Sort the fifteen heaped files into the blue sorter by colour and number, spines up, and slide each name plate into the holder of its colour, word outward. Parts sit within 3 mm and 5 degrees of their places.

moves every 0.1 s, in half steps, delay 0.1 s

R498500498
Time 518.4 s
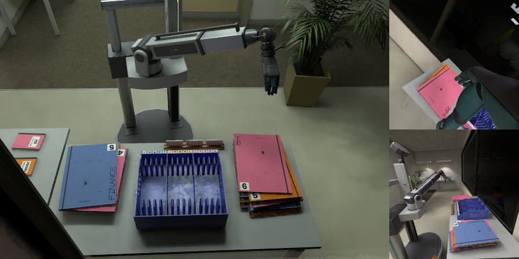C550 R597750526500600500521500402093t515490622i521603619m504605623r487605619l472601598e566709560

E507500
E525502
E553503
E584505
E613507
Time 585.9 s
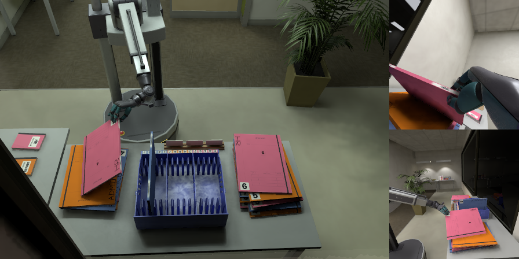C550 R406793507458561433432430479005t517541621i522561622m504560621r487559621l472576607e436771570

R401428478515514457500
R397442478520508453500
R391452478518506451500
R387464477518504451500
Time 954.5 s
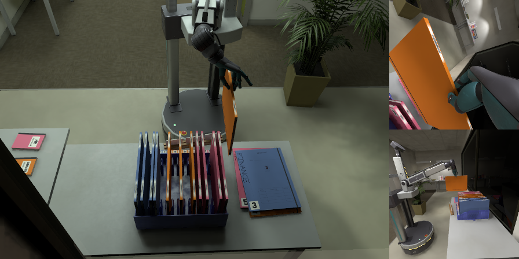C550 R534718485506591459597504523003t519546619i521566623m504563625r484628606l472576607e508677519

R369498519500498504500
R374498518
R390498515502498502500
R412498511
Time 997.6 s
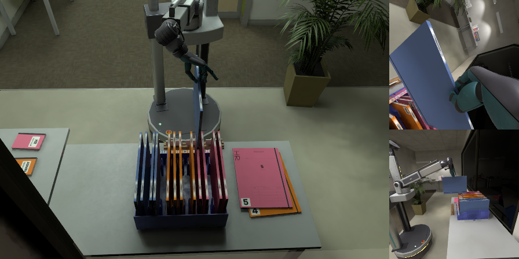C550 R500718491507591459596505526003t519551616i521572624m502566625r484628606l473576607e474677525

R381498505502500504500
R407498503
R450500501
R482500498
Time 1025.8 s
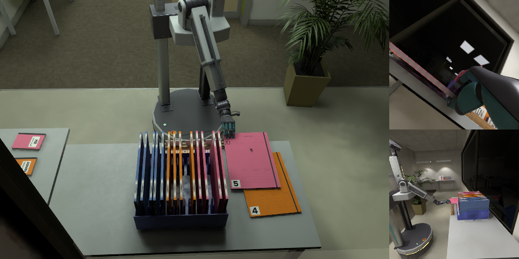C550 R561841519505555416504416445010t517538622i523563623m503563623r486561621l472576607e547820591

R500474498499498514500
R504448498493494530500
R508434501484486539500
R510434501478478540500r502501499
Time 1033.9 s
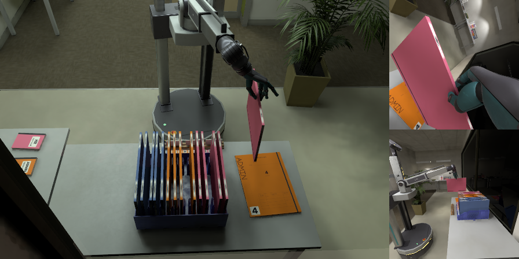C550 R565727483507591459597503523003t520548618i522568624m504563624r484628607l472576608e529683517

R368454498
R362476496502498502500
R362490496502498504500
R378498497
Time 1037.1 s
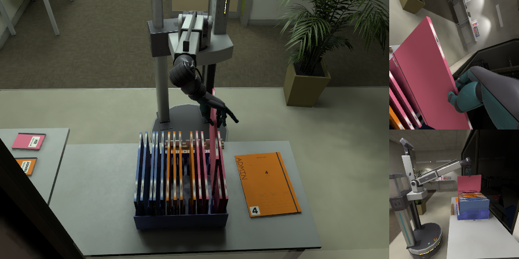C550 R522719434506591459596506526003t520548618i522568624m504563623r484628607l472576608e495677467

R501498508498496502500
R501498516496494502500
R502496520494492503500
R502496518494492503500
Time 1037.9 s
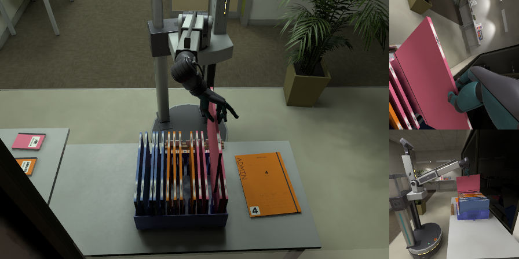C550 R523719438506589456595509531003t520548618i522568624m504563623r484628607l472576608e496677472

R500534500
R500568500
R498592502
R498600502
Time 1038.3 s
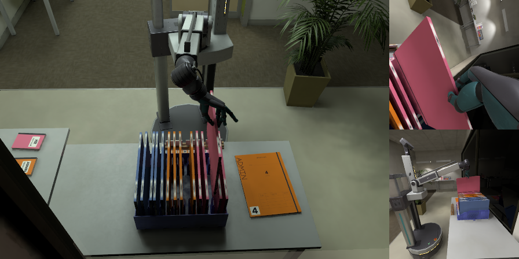C550 R523728438506589456595509531003t520548618i522568624m504563623r484628607l472576608e496688472

R500604504
R500600502
R500582502
R498564500
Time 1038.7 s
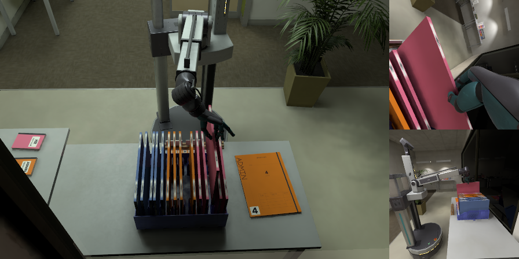C550 R523750438506589456595509531003t520548618i522569624m504563623r484628607l472576608e496706473

R499548492
R499544484
R501546484
R501548488
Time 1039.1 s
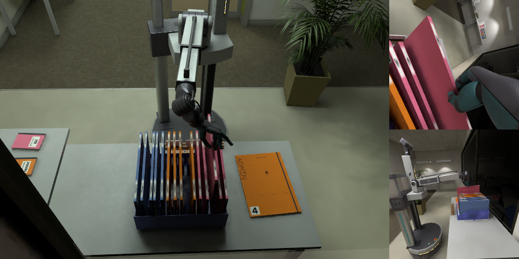C550 R523761436506589456595509531003t520548618i522568624m504563623r484628607l472576608e496715471

R500556496
R500562502
R499560506
R499548506
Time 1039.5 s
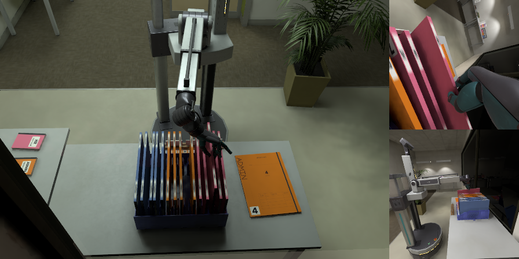C550 R523774436506590456595509531003t520548618i522568624m504563623r484628607l472576608e496726471

R499534506
R498518504
hold
R500500500
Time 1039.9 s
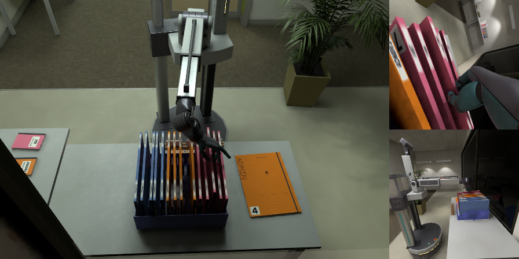C550 R523780436506589456595509531003t520548618i522569624m504563623r484628607l472576608e496731472

hold
hold
hold
hold
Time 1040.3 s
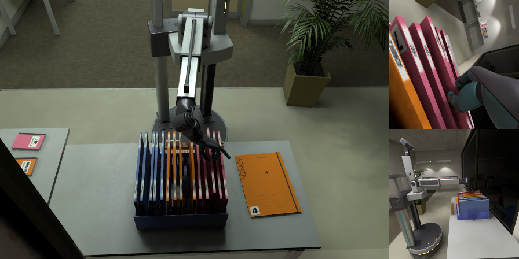C550 R523781436506589456595509531003t520548618i522568624m504563623r484628607l472576608e496731471

hold
hold
hold
Rt498502500i500505500m500508500r499508492
Rt497503500i500507500m500508499
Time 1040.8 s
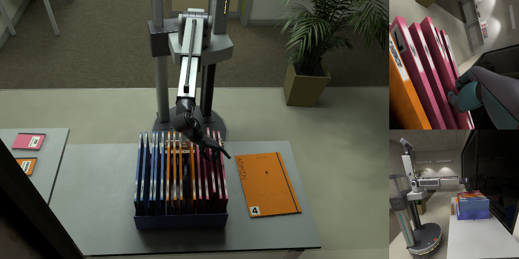C550 R523780436506589456595509531003t520548618i522569624m504563623r484628606l472576608e496731471

Rt496504500i500508500m500508499r499509491
R500498500i500504500m500505499r499508492
R500502498t500501499i500499500m500500501
Rt502498500i500493500m500497501
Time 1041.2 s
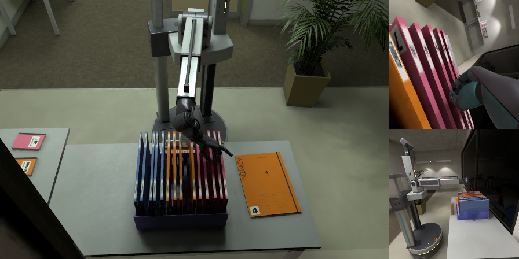C550 R523780436506589456595509531008t517551618i522576624m504572622r483640595l472576608e496730471

Rm500496501
Rt502497500i500495500
Rt501500498i500497500
Rt501500498
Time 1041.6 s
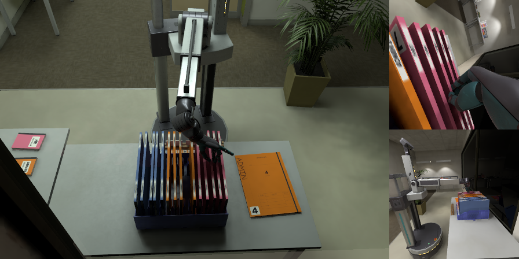C550 R523780436506589456595509531006t519548618i522570624m504569624r482642593l472576608e496730471

Rt500501497i500502500
Rt500503496i500507500
R500494500t497489504i499494499m500496499r502486513l500498500
R502464500t496481507m500493499r505459527l500494500
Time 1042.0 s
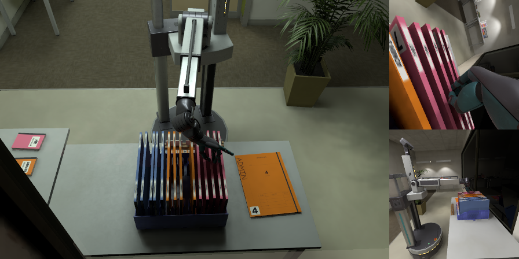C550 R523780436506589456595509531006t519550615i522573624m504568624r482641593l472576608e496730471

R510434499m500496499r505457524l500491500
R543432496498506496500t499501499i499490498m500497499r503466513l500490500
R581456491497512492500t500496501i500499500m500499500r501492503l500498500
R610500488495516490500t500499501i500498500m500498501r500498500l500497500
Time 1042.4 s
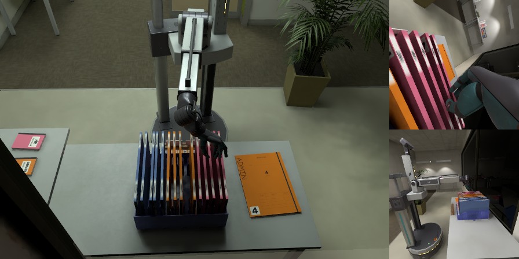C550 R529769436506589455596508528011t515536620i521561622m504563622r487597619l472566608e503721472

R622540487495518490500t500497502m500499501r500497500l500498500
R624566487495518488500t501509497i500496499m500497499r500492500
R622576487495516488500t503524490i499487497m500493497r500490500
R619580488495516488500t500499500i500501500m500499500r500499500
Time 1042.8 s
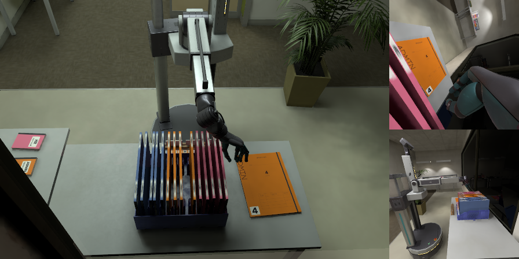C550 R554777433507587452599501516007t516537621i521559622m504560623r488593620l472564608e524733474

R615578490495516490500t500501500i500499500m500499500r500499500
R601568491495514490500t499489504i501505501m500504501r500476500
R579554493495510492500m500503501
R545532496496506496500t499494502
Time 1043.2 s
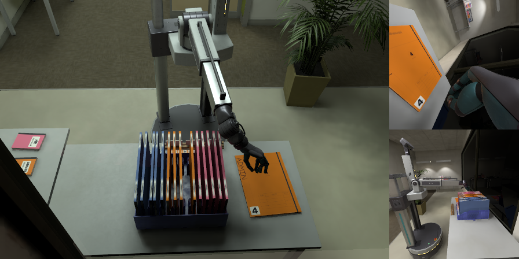C550 R576792430507585448600495505006t516538620i521559622m504560622r487579621l472563608e541747475

Ri500501500r500489499
R500502500
R498500500500500498500
hold
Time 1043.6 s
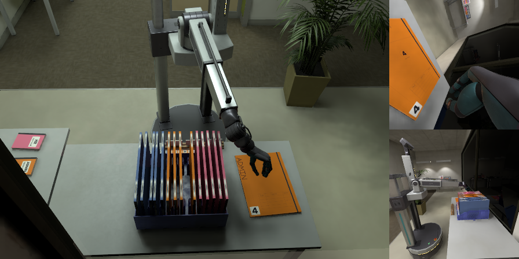C550 R580795430507585447600494503012t515534622i521561622m504561623r487562619l472563608e543749476

hold
hold
hold
B504502500
B513507500
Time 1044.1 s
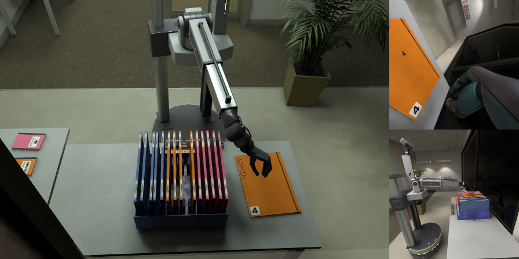C550 R580795430508585447600493503012t515534622i521561622m504561623r487562619l472563608e543749475

B525515500
B536523500
B545528500
B550531499
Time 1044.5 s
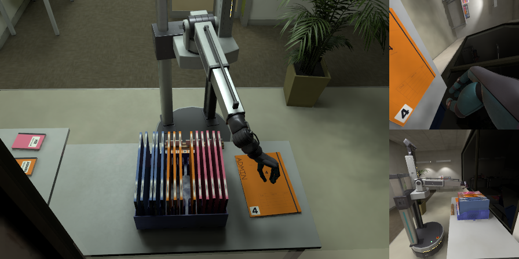C550 R592795418508585447600493503012t515534622i521561622m504561623r487562619l472563608e554749463

B550531499
B546529500
B539524500
B528517500
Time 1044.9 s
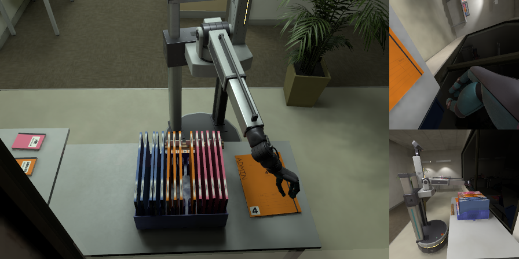C550 R608795401507585448600494503012t515534622i521561622m504561623r487562619l472563608e570749448

B515509500
hold
hold
hold
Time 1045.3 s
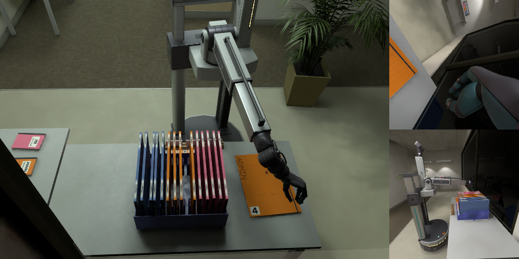C550 R610795399507585447600493503012t515534622i521561622m504561623r487562619l472563608e573748445

R502502498
hold
hold
hold
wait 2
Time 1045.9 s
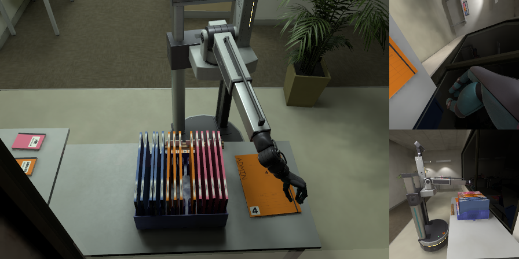C550 R610795399507585447600493503012t515534622i521561622m504561623r487562619l472563608e573749444

hold
R500538500t500495500i500505501m500504500r500505500l500505500
R500578500t500492500i500508501m500508500r500508500l500508500
R500610502t500489500i500511501m500511500r500510500l500511500
R500622502t500488500i500511500m500511500r500511500l500510499
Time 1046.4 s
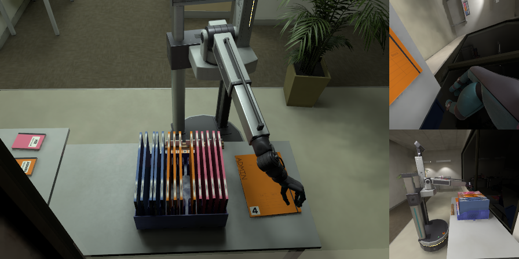C550 R611809399507585447600493503026t515527622i521568624m504569623r487569619l472571608e573761444

R500622502t500488500i500511500m500511500r500511500l500511499
R500610502t500489500i500510499m500510500r500511500l500510498
R498592502t500493500r500507500l501506499
R498574504l500503499
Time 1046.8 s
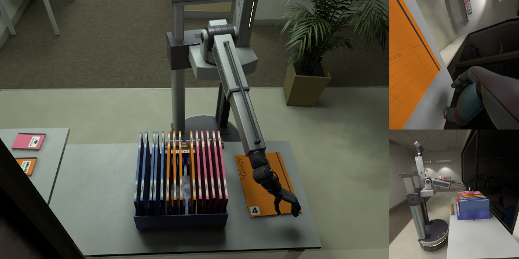C550 R611832399507585447600493503051t515514622i521581623m504581623r487582619l472583606e574781444

R495556512l500501500
R494542522
R489524539
R487506555
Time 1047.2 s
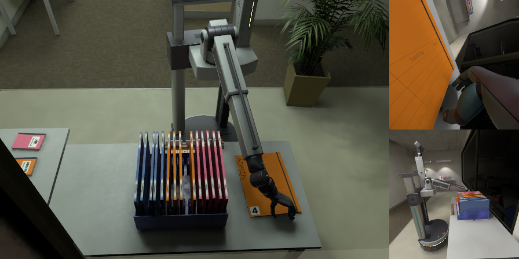C550 R610841403507585447600493503053t515513622i521582623m504582623r487582619l472584606e573788446

R485500563
R484500565
R483500563
R485500563t502499500
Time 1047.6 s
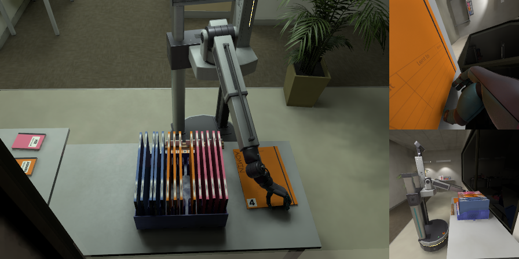C550 R607841418507584447600493503053t514513622i521582623m504582623r487582619l472584606e570788462

R485502563
R485502563
R485500561
R485500561
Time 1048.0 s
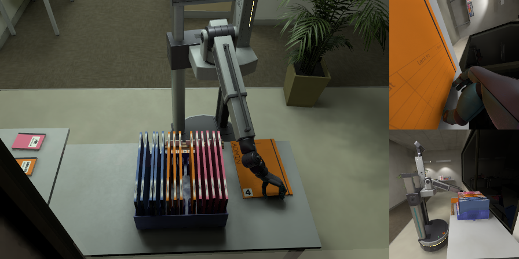C550 R604841431507584447600493503054t515513622i521582623m504582623r487582619l472584606e567788475

R485502563
R483502563
R485502561
R485502561
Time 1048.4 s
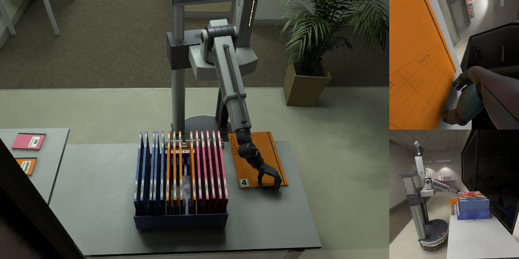C550 R600841444507584447600493503054t515513622i521582623m504582623r487582619l472584606e564787488

R485502561
R485496553
R494478524t502499501
R500462496
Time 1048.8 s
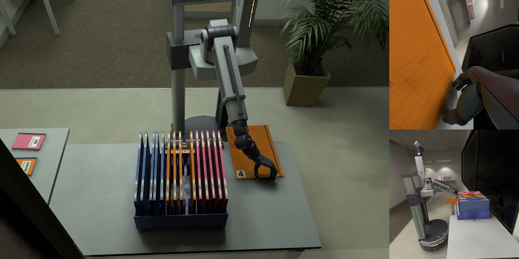C550 R598839455507584447600493503054t516513622i521582623m504582623r487582619l472584606e562785498

R501468488t500500501
Rt499501499
Rt499501499
hold
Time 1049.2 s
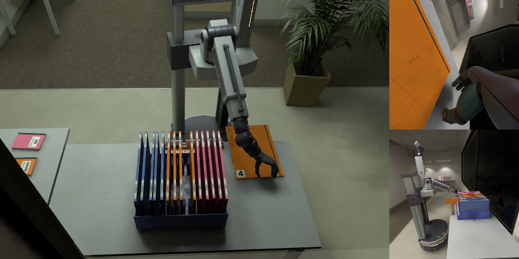C550 R599835453507585447600493503054t516513622i521582623m504582623r487582619l472584606e562781497

hold
R500500498
hold
R500500496
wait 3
R524498506501508488500t499502500i500495500m500496499r500497500l500497501
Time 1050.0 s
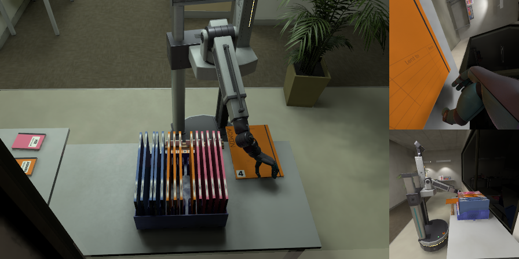C550 R599835453507585447600493503054t516513622i521582623m504582623r487582619l472584606e562781496

R549496512500518474500t499506500i500492500m500492499r500493500l500493501
R563494519499524464500t500509500i500489500m500490500r500490500l500490502
R560492521500528458500t500510500m500490500r500489500l500489501
R540492522500530454500i500496500m500496500r500495500
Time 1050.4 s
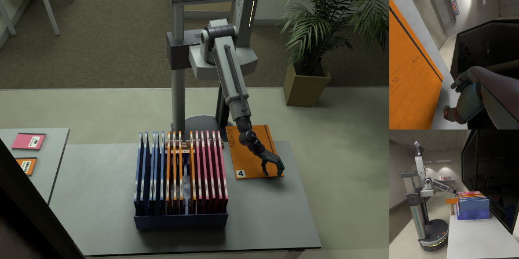C550 R611834456518582445595471487036t515521622i521572623m504572623r487573620l472574608e568786504

R520492522500530452500t500505500i500497500m500496500r500496500
R502492520500530452500t500499500i500499500m500499500
R494494520500530454500t501509497i500494499m500495499
R490494519500532454500t500501500i500499500m500499500
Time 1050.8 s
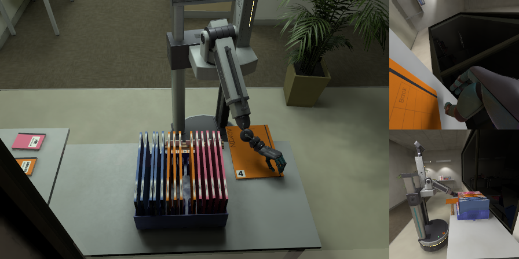C550 R613832461532574440575442468028t515525621i521569623m504568623r487569620l472570608e568794515

R490494519500532454500t500505499i500499500m500499500
R490494519500532454500t501512497i499495499m500497499
R492494519500530456500t500499501i500501500m500501500
R492496517499526462500t500503500i500499500m500499500
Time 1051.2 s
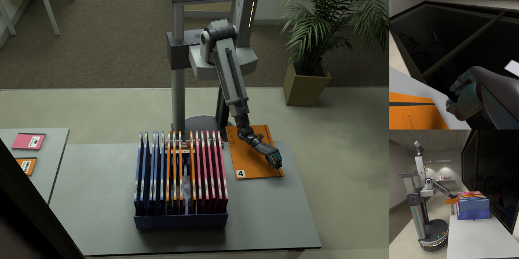C550 R612830465540562432543422454015t516535620i521565622m504566622r487569620l472570608e570803525

R495496514499522470500t499492502i500503501m500502501
R495498506499512484500
hold
Rt500498501i500501500
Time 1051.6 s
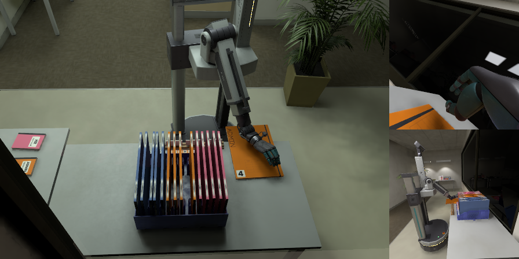C550 R611829467541556428528417452025t515527621i521568623m504568623r487569620l472570608e572806529

hold
hold
B496498500
B488495500
B478491500
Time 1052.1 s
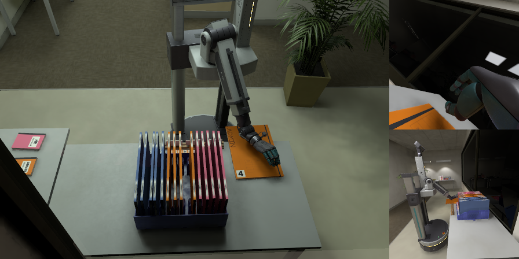C550 R610829468541556428528417451026t515527622i521568623m504568623r487569620l472570608e571806531

B470486500
B462483501
B454480501
B447477501
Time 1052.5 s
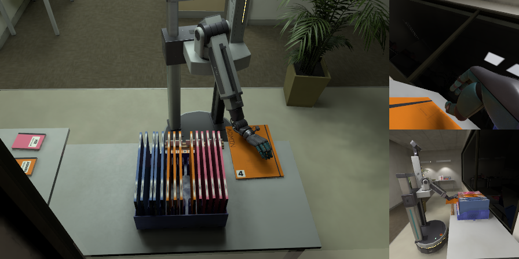C550 R600829482541556428528417452026t515527622i521568623m504568623r487569620l472570608e561806545

B443474500
B439472500
B436471501
B435471501
